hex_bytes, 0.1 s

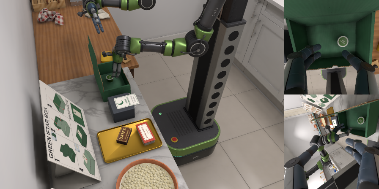R -231 718 1217, 37 43 -82, 1 88 47, 71, tips 0 -45 145, 12 44 146, -12 43 146. L -150 910 1067, -24 97 -4, -17 0 99, 54, tips 0 36 146, 12 -35 147, -12 -35 147. Base. Camera 1837, 0 72 70, 100 0 0

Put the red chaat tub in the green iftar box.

8008008008008008006E28008008008008008008008008007EA76D7C58327FE728922800800800800800800800800800800800800
